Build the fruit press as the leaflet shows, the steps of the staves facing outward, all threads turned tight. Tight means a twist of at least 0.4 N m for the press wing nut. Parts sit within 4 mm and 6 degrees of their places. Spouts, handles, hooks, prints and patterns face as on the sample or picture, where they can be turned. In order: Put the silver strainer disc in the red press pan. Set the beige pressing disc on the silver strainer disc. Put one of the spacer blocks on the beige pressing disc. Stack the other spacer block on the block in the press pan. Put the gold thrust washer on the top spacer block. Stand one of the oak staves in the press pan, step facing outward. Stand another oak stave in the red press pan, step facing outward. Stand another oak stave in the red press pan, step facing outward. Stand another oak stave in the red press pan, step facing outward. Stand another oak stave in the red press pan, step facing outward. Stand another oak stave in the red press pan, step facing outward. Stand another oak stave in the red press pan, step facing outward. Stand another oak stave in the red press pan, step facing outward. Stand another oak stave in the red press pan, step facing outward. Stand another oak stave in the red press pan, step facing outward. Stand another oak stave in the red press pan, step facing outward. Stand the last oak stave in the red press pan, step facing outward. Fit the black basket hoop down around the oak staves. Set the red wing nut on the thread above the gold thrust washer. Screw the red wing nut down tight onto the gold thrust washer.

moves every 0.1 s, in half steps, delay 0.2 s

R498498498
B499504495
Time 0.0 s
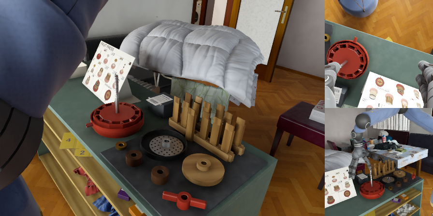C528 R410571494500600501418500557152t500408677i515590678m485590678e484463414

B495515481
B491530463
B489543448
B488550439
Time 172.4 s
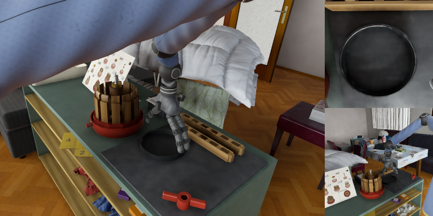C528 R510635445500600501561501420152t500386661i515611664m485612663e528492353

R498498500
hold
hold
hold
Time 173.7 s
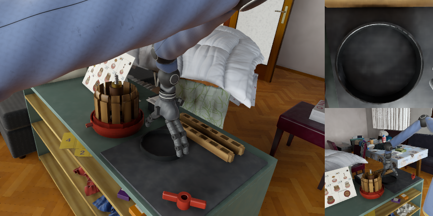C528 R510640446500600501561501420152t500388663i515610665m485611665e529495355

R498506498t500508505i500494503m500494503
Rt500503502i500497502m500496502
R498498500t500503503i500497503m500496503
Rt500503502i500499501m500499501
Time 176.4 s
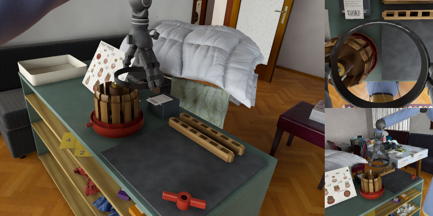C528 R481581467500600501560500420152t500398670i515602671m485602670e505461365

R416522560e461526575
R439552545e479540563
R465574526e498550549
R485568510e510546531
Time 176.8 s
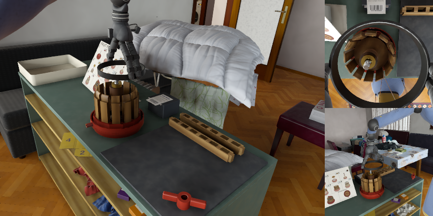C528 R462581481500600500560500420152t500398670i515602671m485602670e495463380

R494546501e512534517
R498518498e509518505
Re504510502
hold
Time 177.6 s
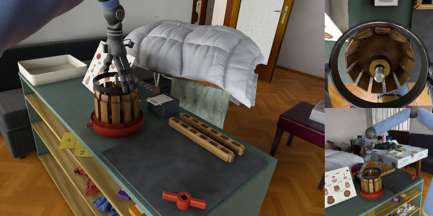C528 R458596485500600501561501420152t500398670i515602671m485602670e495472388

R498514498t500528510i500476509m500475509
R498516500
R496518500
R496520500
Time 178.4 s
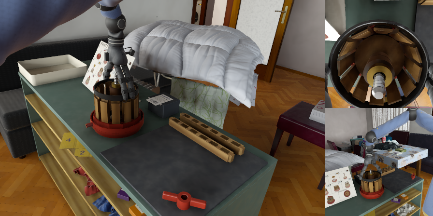C528 R458605485498600501561502420152t500397670i515601671m485602671e498478389

Rt500497498i500503498m500503498
Rt500496497i500504497m500504497
Rt500492494i500508495m500508495
Rt500494495
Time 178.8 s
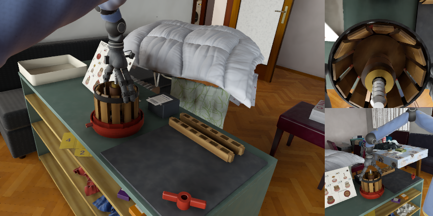C528 R458607485499600501561501420152t500394668i515604669m485605668e498479390

Ri500504497m500504497
R498488500t500510507i500490507m500491507
R498470500500502500500t500511509i500487510m500489509
R498444500500506500500t500510508i500488509m500488509
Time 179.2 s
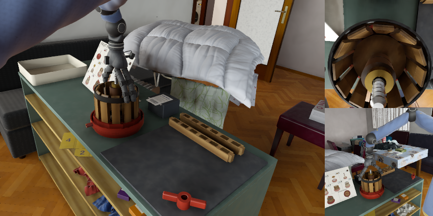C528 R458607485499600501561502420152t500388662i515611664m485612664e498480390

R498418498500510500500t500510507i500488508m500486509e486456482
R500400498500514500500t500512507i500486506m500485507
R499392494500516500500t500512505i500487504m500486504
R511406477498518500500t500510503i500488502m500487502
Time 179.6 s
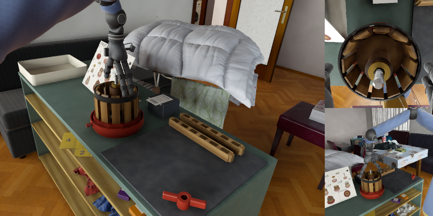C528 R458597485498600501557502418152t500399672i515598674m485599674e497473387

R528430450498516498500i500488500m500488500
R544468426498516498500t500503500i500488500m500488500
R550500414500518500500t500505500i500489500m500489500
R550528414500518500500t500510500i500488500m500489500e562516428
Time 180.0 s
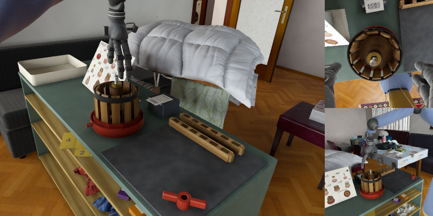C528 R461578479499600502547502412146t500413677i515581678m485581678e497463377

R548540416498516500500t500510500i500488500m500489500e557520433
R546544416498516500500t500510499i500488500m500489500e555526435
R546544416498516500500t500509499i500488500m500489500e554528431
R548544416498518498500t500509499i500488500m500488500
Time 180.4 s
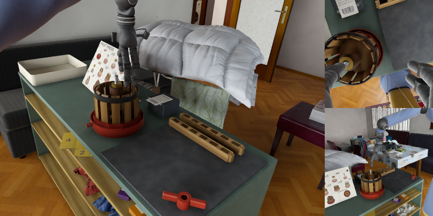C528 R472582461499600502535502406122t500422677i515566678m485567678e510465361

R548544416498518498500t500509500i500488500m500488500
R546544416498516500500t500510500i500488500m500488500
R546544416500516500500t500511500i500488500m500488500e543532422
R548544416500518498500t500511500i500489500m500488500e537530423
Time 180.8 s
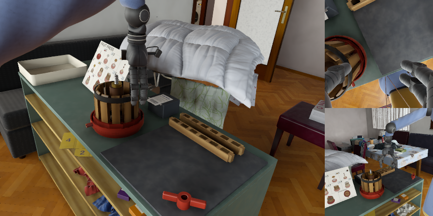C528 R483592443500600502523502403097t500433676i515552678m485553678e521471345

R548542416498518498500t500510500i500495500m500495500e535532423
R548544416498516500500t500510500i500495500m500495500e535536419
R548544416498516500500t500512500e533538418
R548544416498516498500t500512500i500498500e529538418
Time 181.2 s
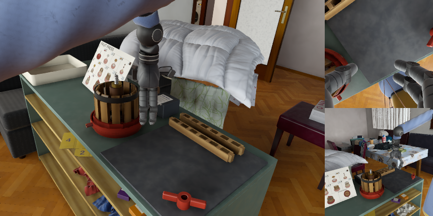C528 R494602425500600502510502401072t500446677i515540678m485540678e529477328

R548544416498518498500t500503499i500496499m500496499e524538417
R548544416500518498500t500511498i500490498m500489498e520538415
R546544416500516498500t500503500i500498500m500498500e518538413
R546544416498516498500t500511499i500495499m500494499e516542414
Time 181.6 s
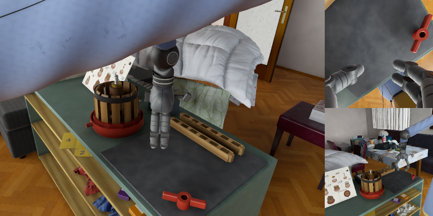C528 R506612406500600501498501400056t500458676i515537678m485538678e535485310

R548544416498518500500t500498501i500506501m500506501e512544410
R547542418500516500500e506542413
R543540422500516498500i500505501e502538417
R533536440498514498500
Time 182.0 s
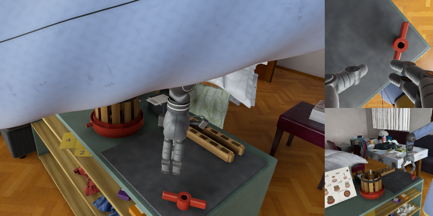C528 R517622388500600501485501401044t500466676i515532677m485532677e539493291

R520532463498510498500e506538463
R510522483e507536477
hold
hold
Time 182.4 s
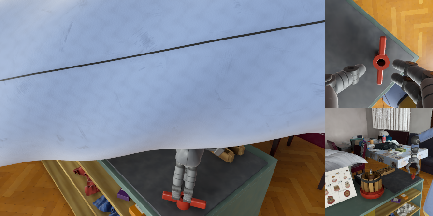C528 R525631375500600501475501403053t500461676i515537678m485537678e539500278

hold
hold
R498516500
R498534502t500504500i500496500m500496500
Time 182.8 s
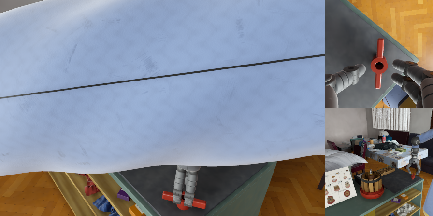C528 R525632374501600501475501403053t500461676i515537678m485537678e540503277

R498538502t500505500i500495500m500495500
R498532502t500508500i500491500m500491500
R498518500t500501500i500499500m500499500
R496506498t500508498i500494498m500494498
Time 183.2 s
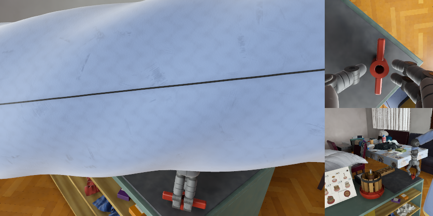C528 R525638375501600500475500403048t500464676i515534678m485535678e541506279

Rt500503500i500497500m500497500
Rt500504500i500496500m500496500
Rt500498501i500497501m500497501
Ri500496500m500496500
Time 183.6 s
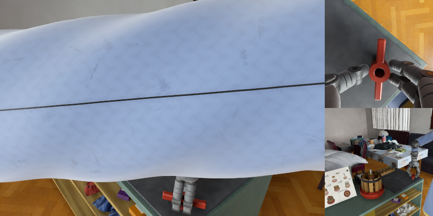C528 R525641375501600501475501403036t500470676i515528677m485529677e541508279

Rt500508498i500495499m500495499
Rt500520493i500487495m500487495
R498494502t500531488i500479492m500479492
R498478502t500529488i500479492m500479492
R495456507500496500500t500529488i500478492m500478492e493476493
R481436526500488500500t500527489e493462513
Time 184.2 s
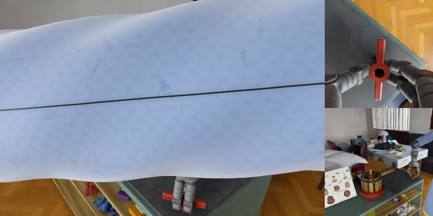C528 R525641375501600501475501403030t500472676i515525677m485525677e541508279

R466426552500480500500i500479493m500479493e495456543
R453428576500476500500t500526490i500480493e496454571
R446440585500474500500m500480493e494456585
R444444589500474500500t500525490
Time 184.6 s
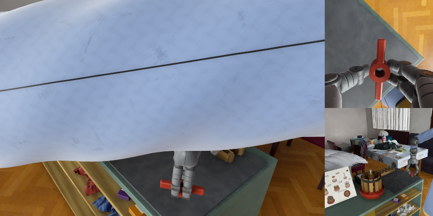C528 R522630380501600501483501401030t500473676i515525677m485525677e540501283

R444446587500474500500i500481493
R446446587500474500500t500524490m500480493
R446446587500474500500e482462587
R444444589502474500500e476460587
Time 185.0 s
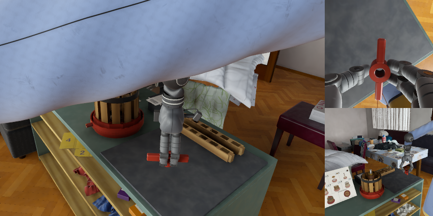C528 R510619399501600501502501400030t500473676i515525677m485526677e538491303

R444444587502474500500e474464584
R444446587500474500500e471468582
R444448587500474500500e469470580
R444446589502474500500e465468579
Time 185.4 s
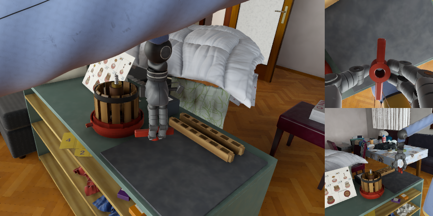C528 R499608417501600501521501402030t500473676i515525677m485526677e533482322

R446444587502474500500e463468577
R446444587500474500500e461470575
R444446587500474502500e455472576
R444448587502474502500e452472572
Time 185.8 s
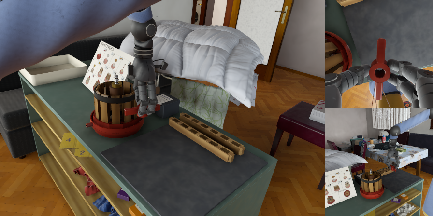C528 R488597436501600501540501408030t500473676i515525677m485526677e525475340

R444446587502474500500e450472570
R444444587502474500500e444474573
R444446587502474500500e442476571
R446446587502474500500e438476570
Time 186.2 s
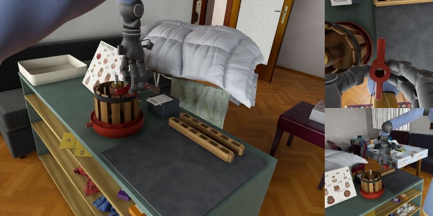C528 R476587455500600501557501418030t500473676i515525677m485526677e514468357

R446450585502474500500e436478570
R446468585502476500500e438490572
R451488578502478500500e446502569
R468514550500482500500e468514550
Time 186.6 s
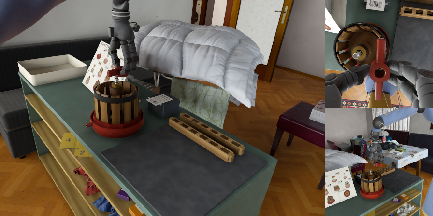C528 R464576473500600501572501431030t500473676i515525677m485526677e500462372

R484526522502488500500e491518529
R496518504502494500500
R498504498
hold
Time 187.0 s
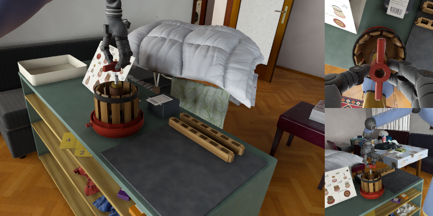C528 R457578485500600501581500441030t500473676i515525677m485526677e492463383

hold
R498500500
R498508500
R498512500
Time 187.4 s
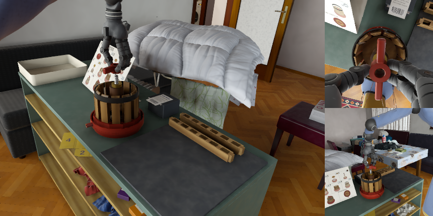C528 R457579485500600502581501442030t500473676i515525677m485526677e492463383

R496512500
R496510500
R496510500
R498512500
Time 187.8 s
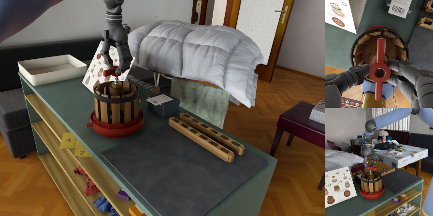C528 R457583485500600502581501441030t500473676i515525677m485526677e493465384

R498512500
hold
R496500500
hold
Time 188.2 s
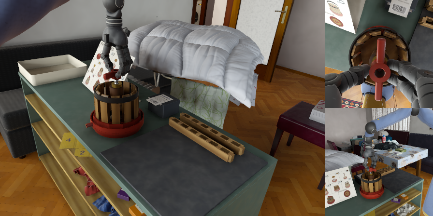C528 R457586485500600502581501441030t500473676i515525677m485526677e494467385

hold
R496498500500500500500
R496496500500506500500
R498496500500542500500
R498498500500580500500
